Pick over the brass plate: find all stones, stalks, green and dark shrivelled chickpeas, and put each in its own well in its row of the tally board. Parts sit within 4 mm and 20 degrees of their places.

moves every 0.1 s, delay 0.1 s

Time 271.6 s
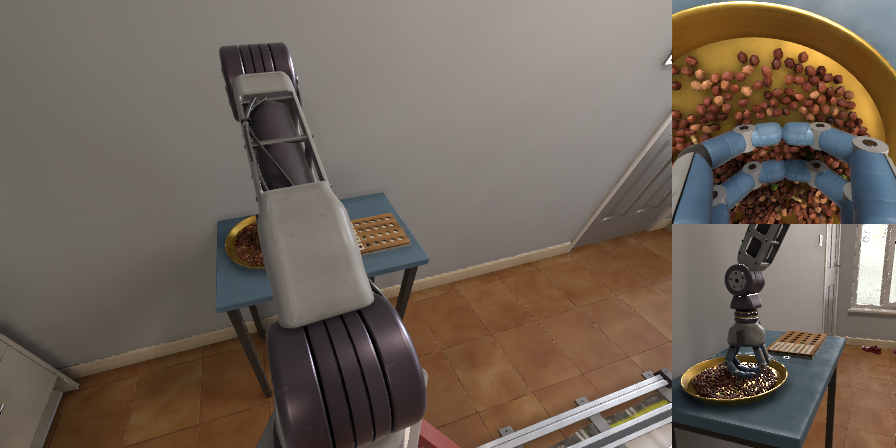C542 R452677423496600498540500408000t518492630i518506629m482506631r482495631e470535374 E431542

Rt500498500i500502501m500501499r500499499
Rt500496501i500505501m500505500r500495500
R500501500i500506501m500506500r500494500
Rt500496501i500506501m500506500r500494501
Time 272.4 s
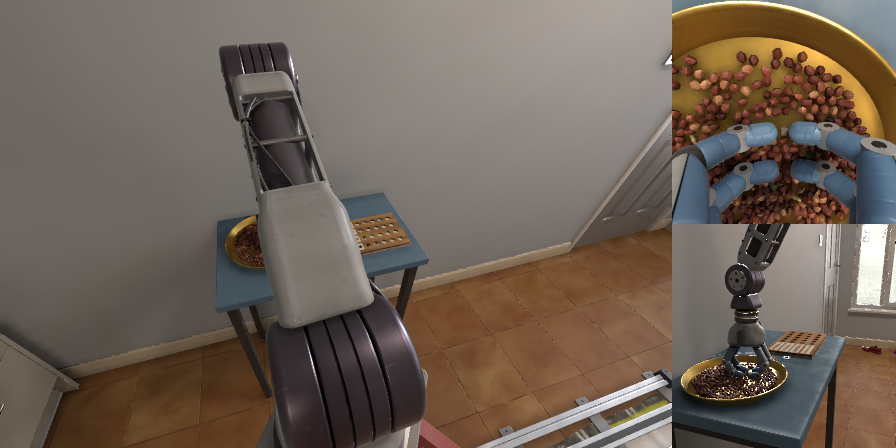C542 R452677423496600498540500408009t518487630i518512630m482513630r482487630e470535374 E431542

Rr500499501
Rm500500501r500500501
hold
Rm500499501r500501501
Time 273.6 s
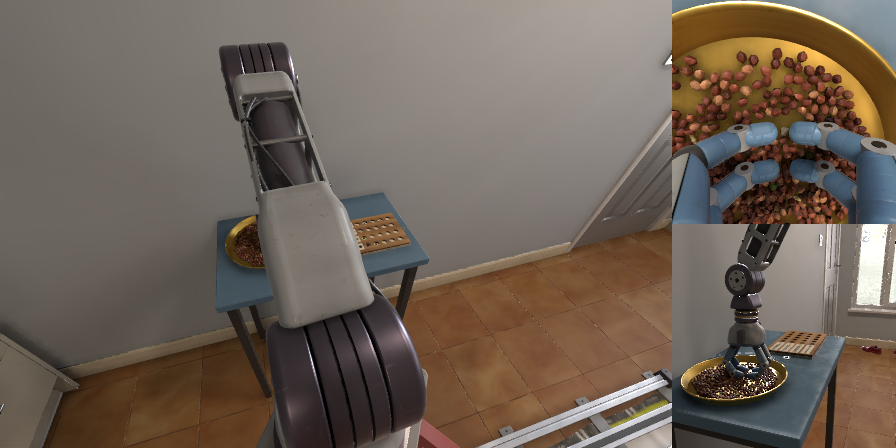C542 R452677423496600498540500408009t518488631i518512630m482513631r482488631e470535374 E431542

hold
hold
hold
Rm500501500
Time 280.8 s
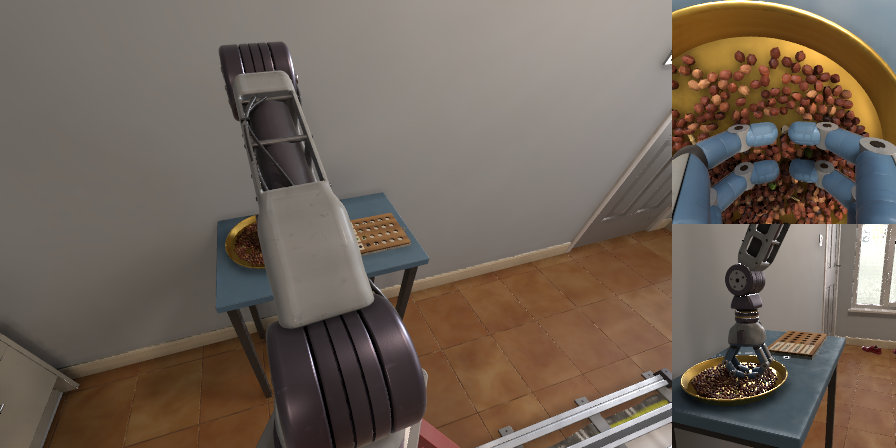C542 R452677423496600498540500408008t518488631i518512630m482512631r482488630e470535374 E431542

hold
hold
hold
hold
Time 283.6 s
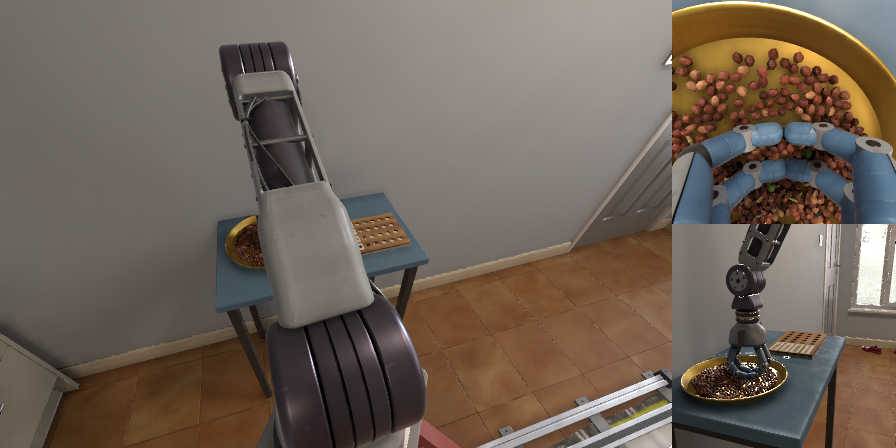C542 R452677422496600498540500408001t518492630i518509630m482507632r482495632e470535374 E431542

R500500500t500501499m500495497r500505497
R500498500i500498500
R500496500
R500496500m500495497
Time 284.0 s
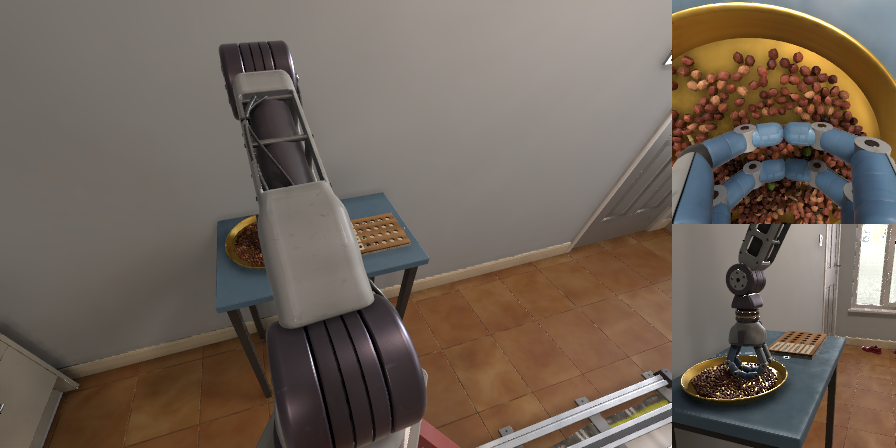C542 R452676422496600498540499408000t518493629i518508629m482506632r482495632e471535374 E431542

R500497500
hold
hold
hold
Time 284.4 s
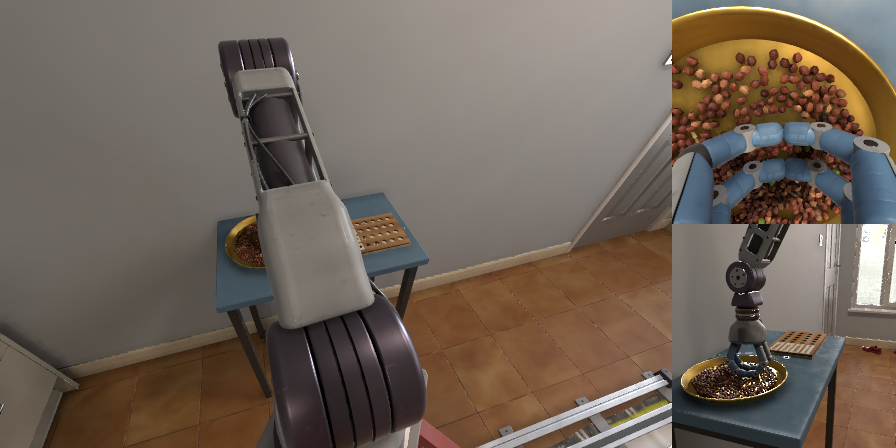C542 R452675422496600498540499408000t518493629i518507630m482506631r482495632e471534373 E431542

hold
hold
hold
Rt500501500r500504497
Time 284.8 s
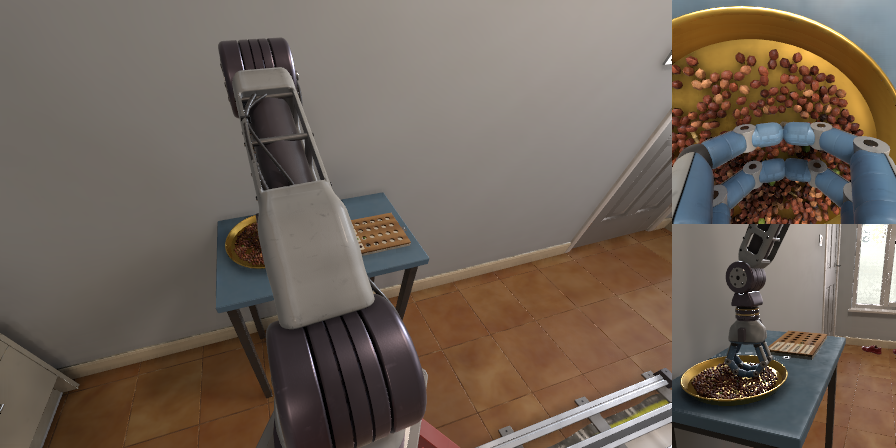C542 R452675422496600498540499408000t518493629i518507630m482506631r482495632e471534373 E431542

Rm500496497
Rr500503497
hold
hold
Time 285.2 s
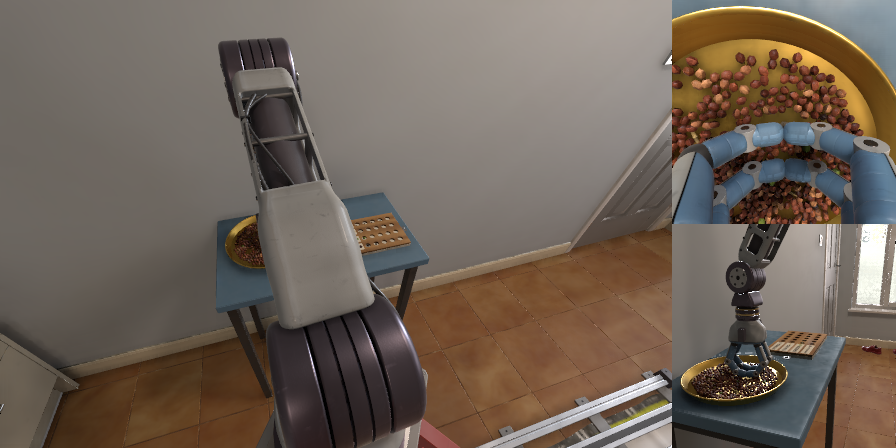C542 R452675422496600498540499408000t518493630i518507630m482506631r482494631e471534373 E431542

Ri500499499
Rm500497498
Rr500503498
hold
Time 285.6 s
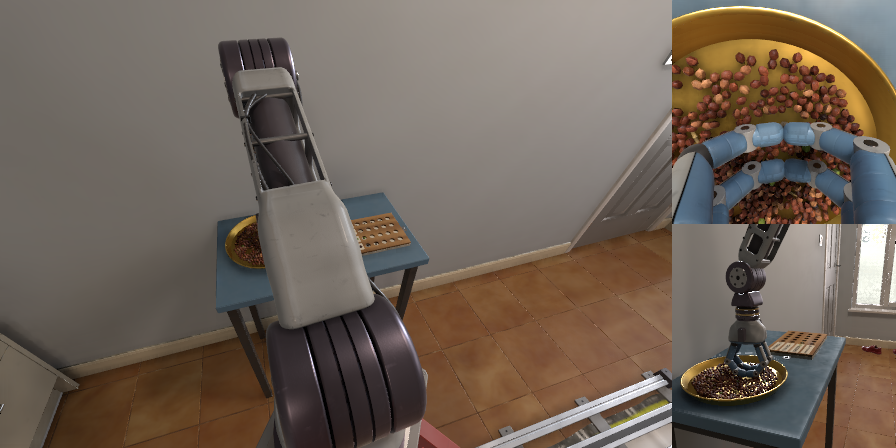C542 R452675422496600498540499408000t518493630i518507629m482506631r482494631e471534373 E431542

Ri500499500
hold
hold
Rm500498498
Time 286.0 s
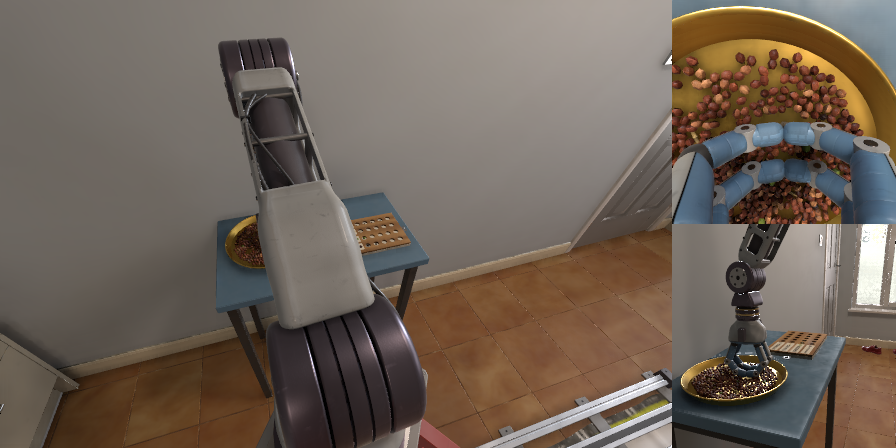C542 R452675422496600498540499408000t518493630i518507630m482506631r482494631e471534373 E431542

Rr500502498
hold
hold
hold
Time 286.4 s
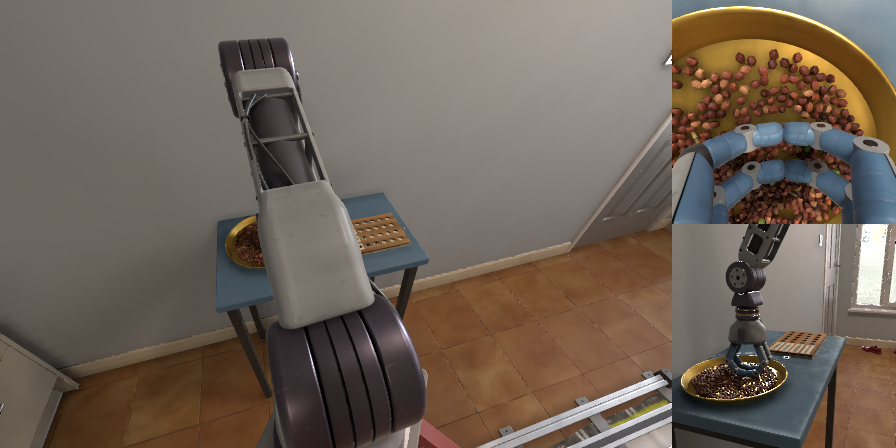C542 R452675422496600498540499408000t518493630i518507630m482506630r482494630e471534373 E431542

hold
hold
hold
hold
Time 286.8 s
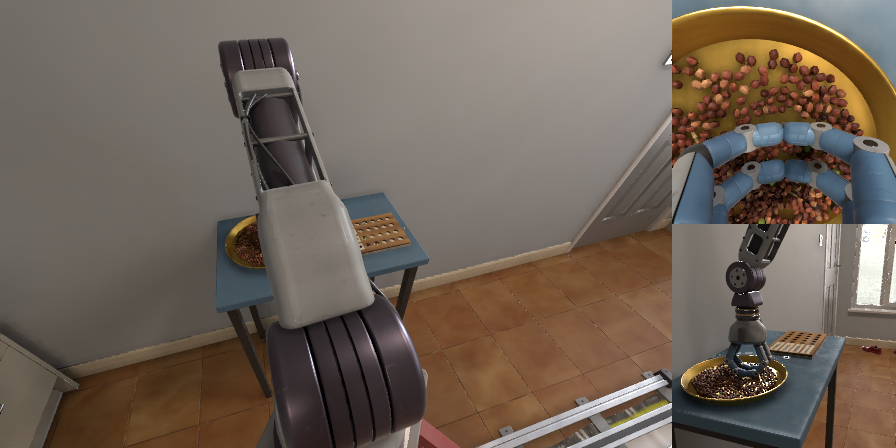C542 R452675422496600498540499408000t518493630i518507630m482506630r482494630e471534373 E431542

Rm500498499
hold
hold
hold
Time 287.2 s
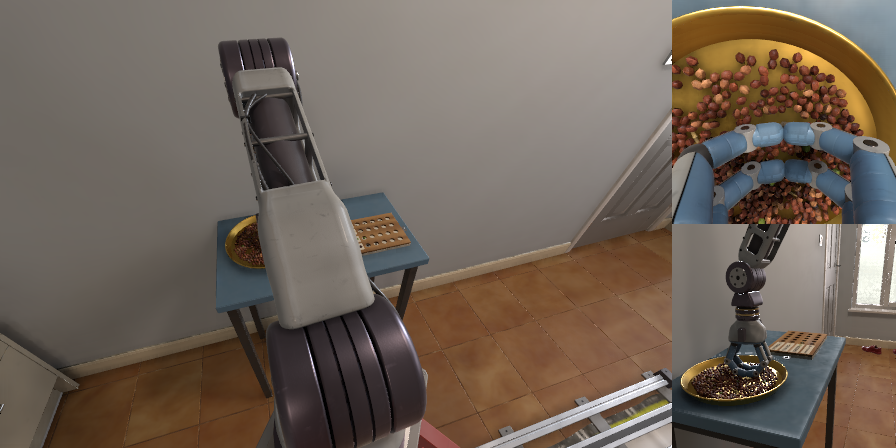C542 R452675422496600498540499408000t518493630i518507630m482506630r482494630e471534373 E431542

R498501499t500502499i500497498m500496498r500504498
R496502498t500507496i500490494m500489493r500511493
R496501498t500512491i500482487m500481485r500520485
R498500499t500513490i500480485m500477482r500523482
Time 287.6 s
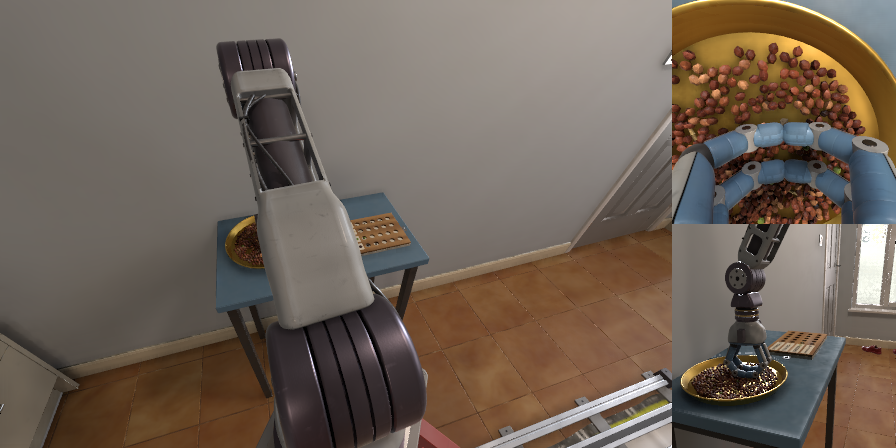C542 R451676422496600498540499408000t518494629i518506629m482506629r482494630e470534373 E431542

R502500501r500524482
R505501503m500477483
R505500502t500508495i500486491m500484489r500517489
Rt500500499i500498498m500497497r500503497
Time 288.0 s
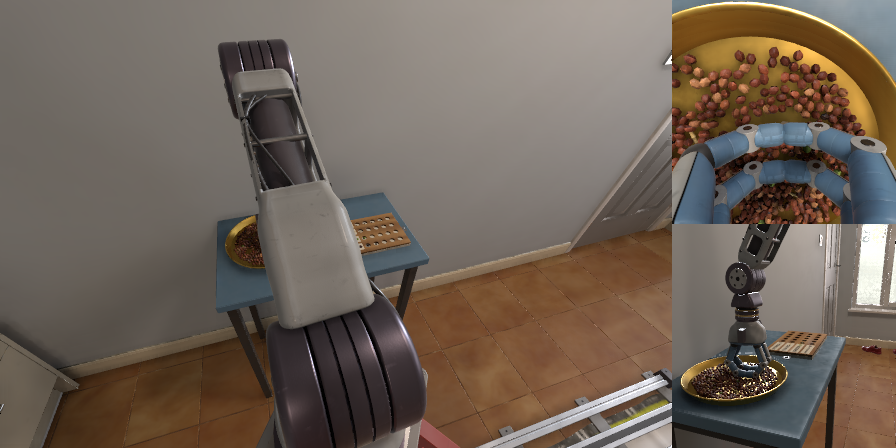C542 R452676423496600498540499408000t518495628i518505628m482505629r482495629e470534374 E431542

Rt500494502i500506502m500506501r500493501
Rt500493502i500507502m500507501r500492501
hold
Rm500503501r500497501
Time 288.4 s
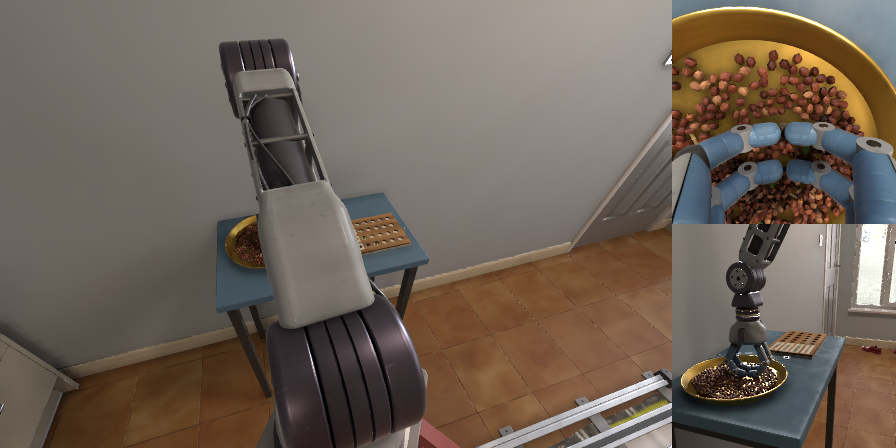C542 R452676422496600498540499408005t518489630i518510630m482510630r482490630e471534374 E431542

hold
hold
hold
hold
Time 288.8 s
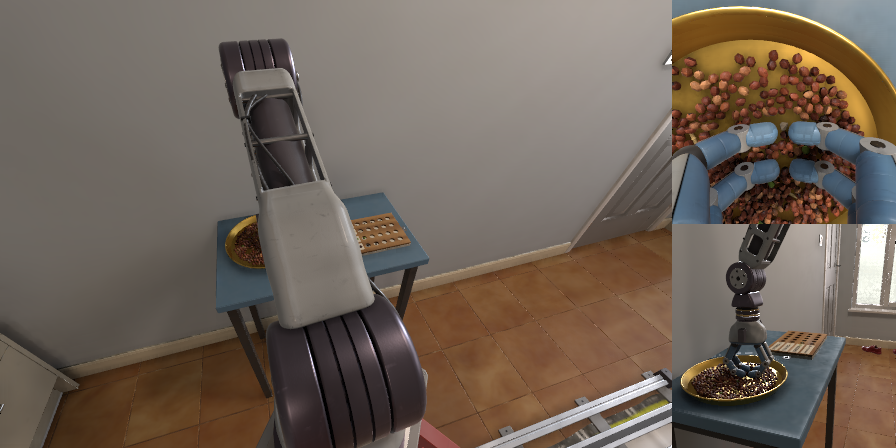C542 R452676422496600498540499408008t518488631i518512630m482512630r482488631e471534374 E431542

hold
hold
hold
hold
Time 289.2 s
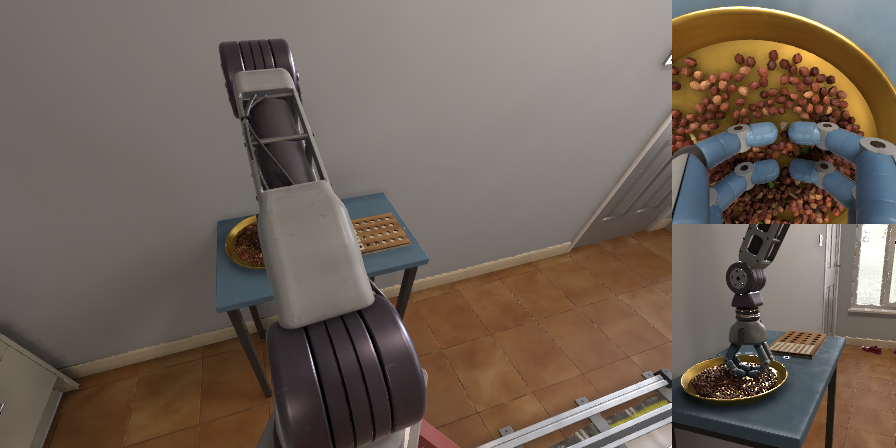C542 R452676422496600498540499408008t518488631i518512630m482512630r482488631e471534374 E431542

hold
hold
hold
hold
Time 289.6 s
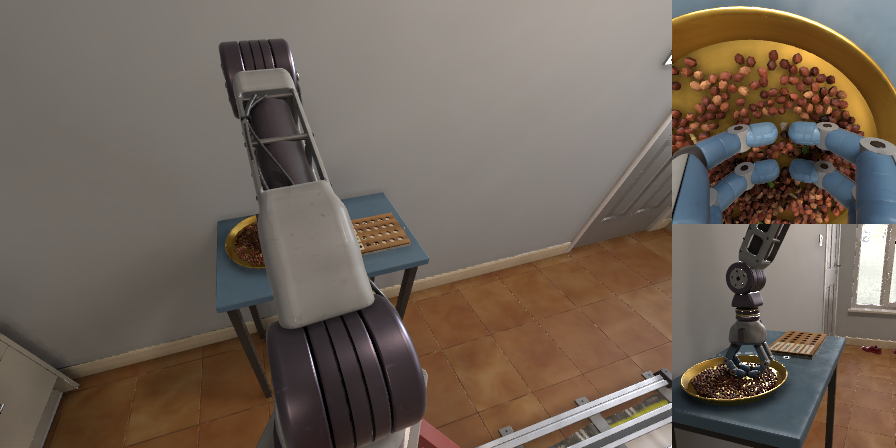C542 R452676422496600498540499408008t518488631i518512630m482512630r482488631e471534374 E431542

hold
hold
hold
hold
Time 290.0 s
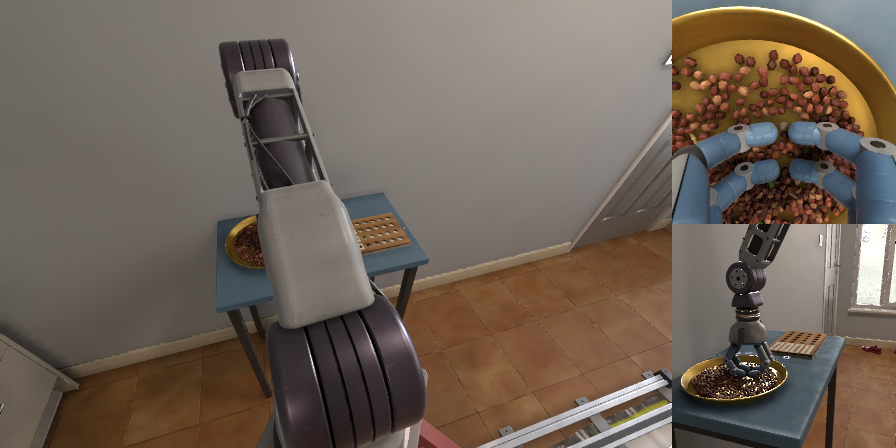C542 R452676422496600498540499408008t518488631i518512630m482512630r482488631e471534374 E431542

hold
hold
hold
hold
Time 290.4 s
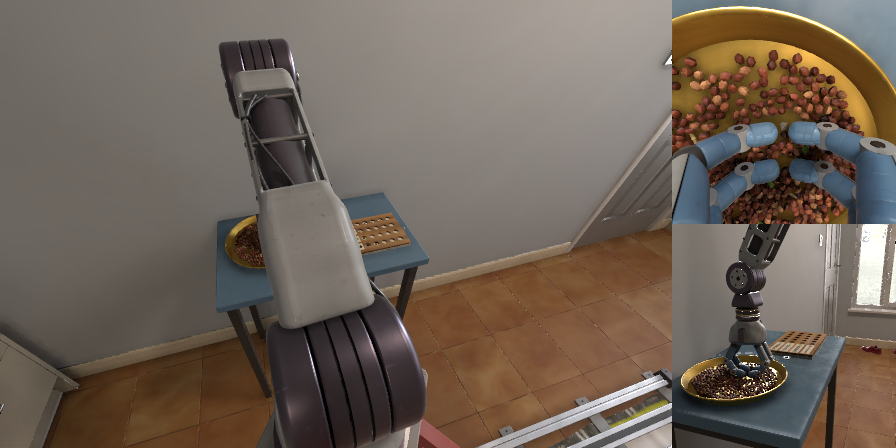C542 R452676422496600498540499408008t518488631i518512630m482512630r482488631e471534374 E431542

hold
hold
hold
hold
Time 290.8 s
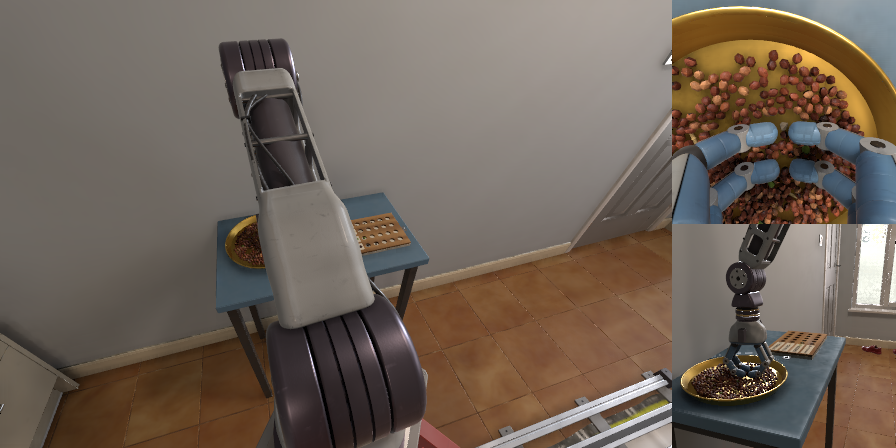C542 R452676422496600498540499408008t518488631i518512630m482512630r482488631e471534374 E431542

hold
hold
hold
hold
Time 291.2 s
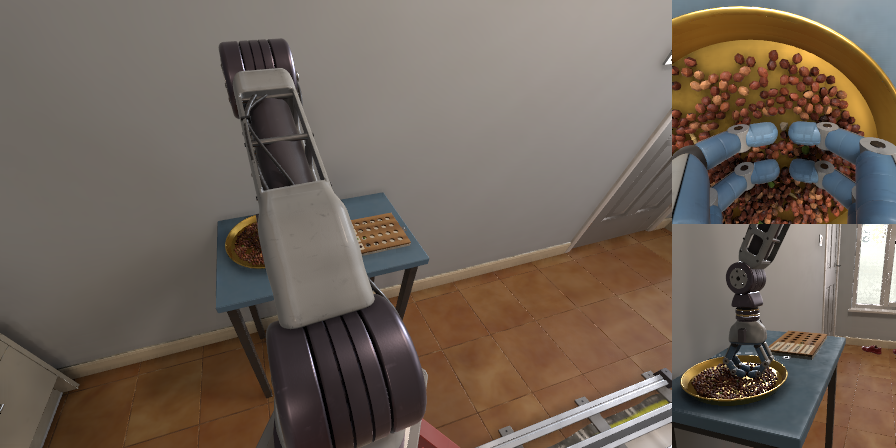C542 R452676422496600498540499408008t518488631i518512630m482512630r482488631e471534374 E431542

hold
hold
hold
hold
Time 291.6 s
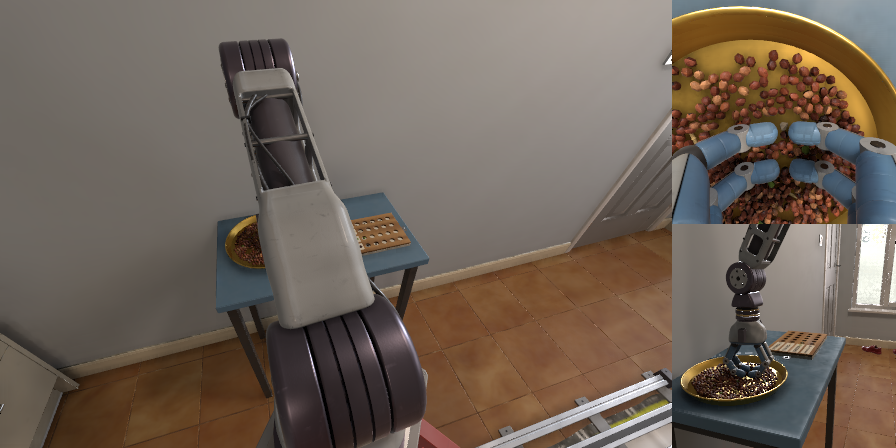C542 R452676422496600498540499408008t518488631i518512630m482512630r482488631e471534374 E431542

R501503499500494500500
R503505499500489500500
R502504499500492500500
R501503500
